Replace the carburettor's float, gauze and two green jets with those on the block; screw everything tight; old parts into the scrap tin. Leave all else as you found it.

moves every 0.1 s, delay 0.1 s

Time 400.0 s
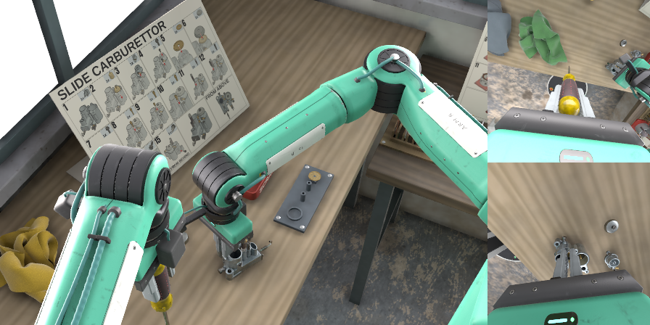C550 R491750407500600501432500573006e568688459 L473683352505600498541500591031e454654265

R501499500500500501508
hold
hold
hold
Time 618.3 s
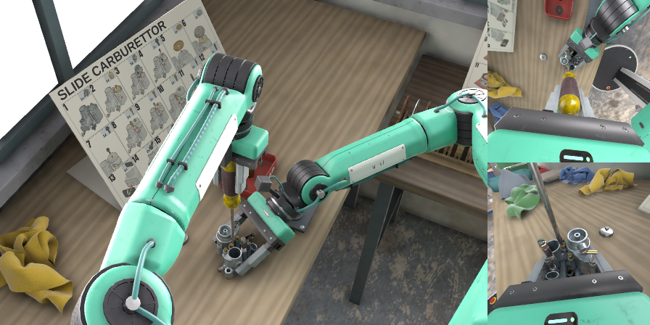C550 R492760409426546451446501584075e619724470 L495702410498600492596500472031e469654325

L501500499501447500500
L501499499501451501500e503491496
L501500499500470500500
L501500498500489500500
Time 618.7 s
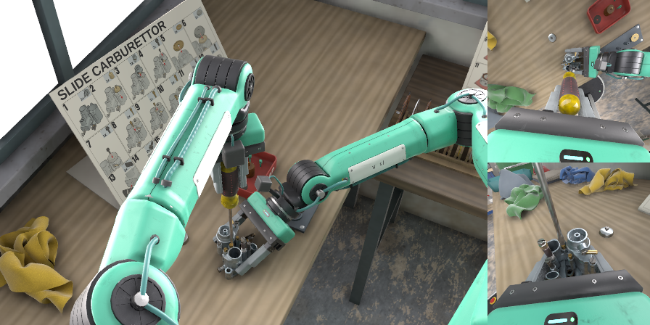C550 R492760409426546451446501584075e619724470 L496703410503600493590500543031e470650324

L500500497
L499500497
L498500496
hold
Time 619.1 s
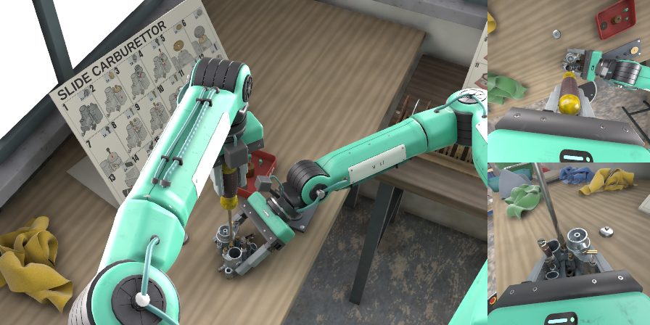C550 R492760409426546451446501584075e619724470 L496703409504600493589499547031e469650323

L500499498
L501500499
L501501499
hold
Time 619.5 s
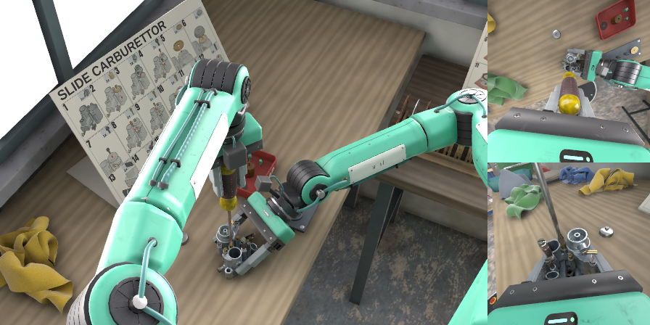C550 R492760409426546451446501584075e619724470 L496704409504600493589499546031e469651323

hold
L500500498500522500500
L500499499500545500500e498510507
L499499499499553500500
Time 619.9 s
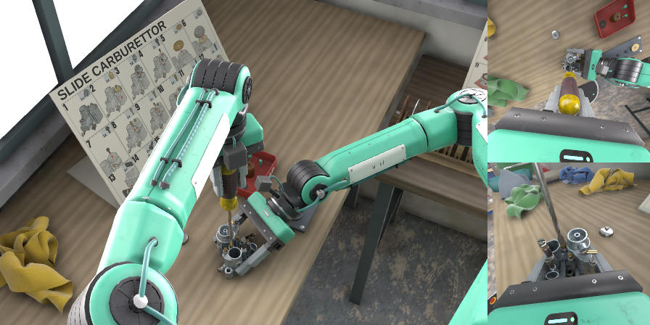C550 R492760409426546451446501584075e619724470 L495704409502600492597500526031e469652324

L500499499500554500500e497511506
L499499499500554499500
L499499499500553499500e496511502
L500499499500553499500
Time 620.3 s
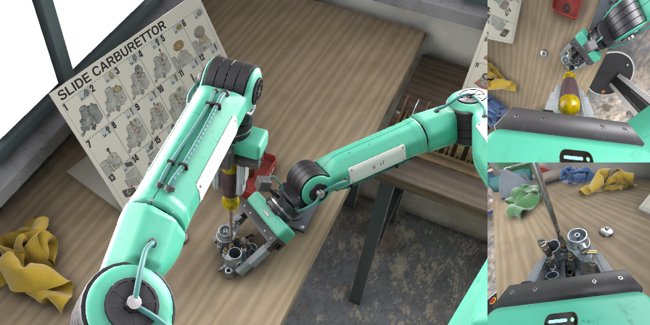C550 R492760409426546451446501584075e619724470 L495704410495600493585500448031e468657326

L501499499500554499500e494511500
L501500499499554498500
L501499499499553498500e493512498
L501500499499554498500
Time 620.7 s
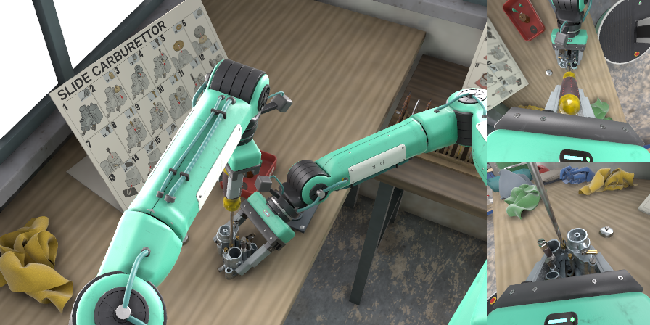C550 R492760409426546451445501584075e619724470 L495704410490600499521501402031e465661325

L501500499498554498500e494513499
L501500499498554499500
L502500498498553499500
L502500498498553499500e494514499
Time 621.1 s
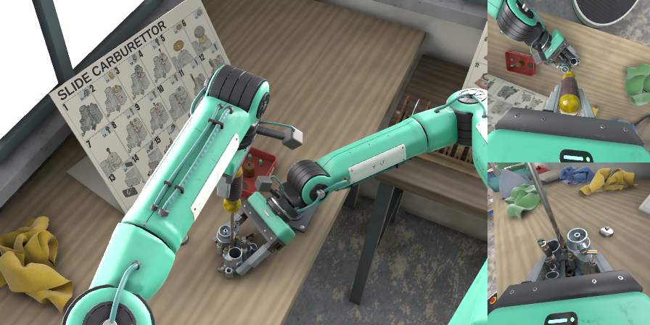C550 R492760409426546451445501584075e619724470 L495704411492600506444500417031e462666323

L501499498498549500500
L501496498499527500500
L500493498499501500500
L499494498499475500500e505489502
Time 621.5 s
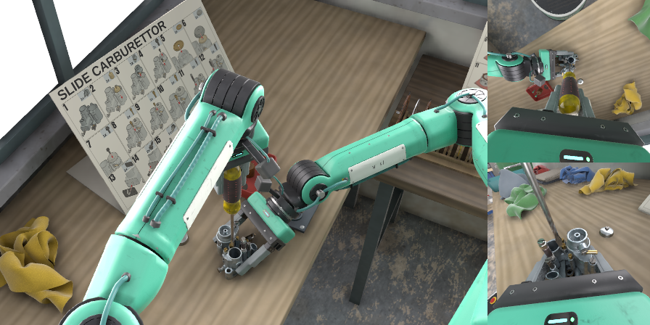C550 R492760409426546451445501584075e619724470 L495703411496600508410500457031e461668323

L500497498500457500500e506487502
L500498498500449501500
L500498498500448501500e507490504
L500498498500447500500
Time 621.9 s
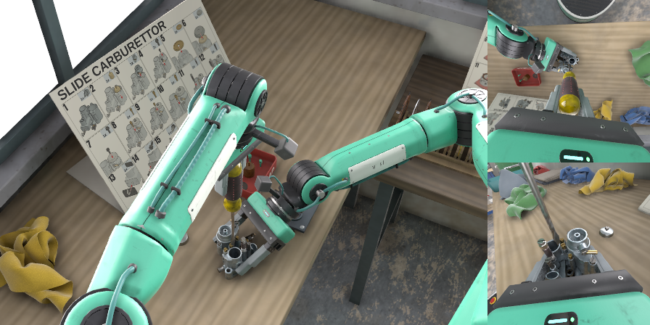C550 R492760409426546451446501584075e619724470 L495702410492600503453499412031e464663324

L500498497501447500500e506490502
L500499497500448500500
L501499497500448501500e507490504
L501500498500447501500
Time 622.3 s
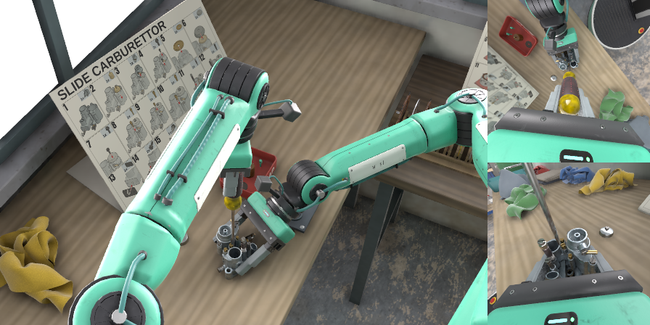C550 R492760409426546451446501584075e619724470 L495702410492600497529499404031e466659325

L501499498501447500500e506491502
L501499498501448500500
L501499498500448500500e504493500
L501500498500448500500
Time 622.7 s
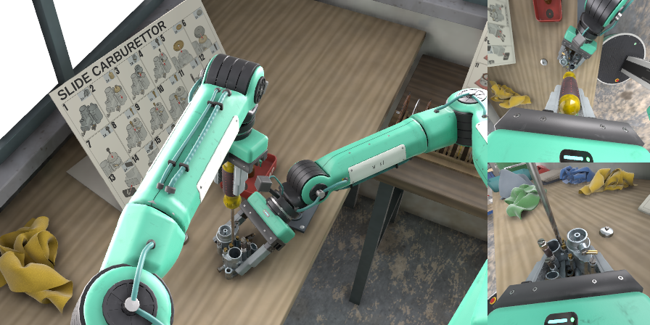C550 R492760409426546451446501584075e619724470 L495702410496600492588500453031e469655326

L501500498500447500500e503493498
L501500499501447500500
L501499499501451500500e503491496
L501500499500470500500
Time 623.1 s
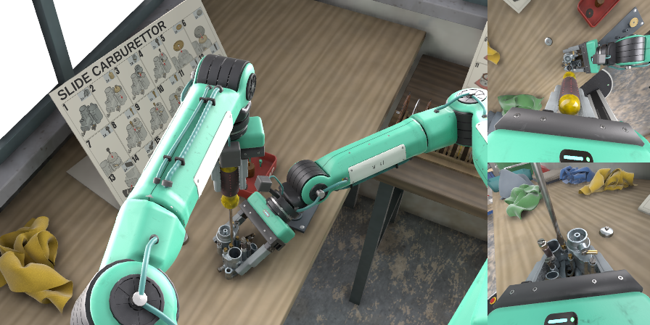C550 R492760409426546451446501584075e619724470 L496703410503600492595500530031e470651324

L501500498500489500500
L500500498
L499500497
L498500496
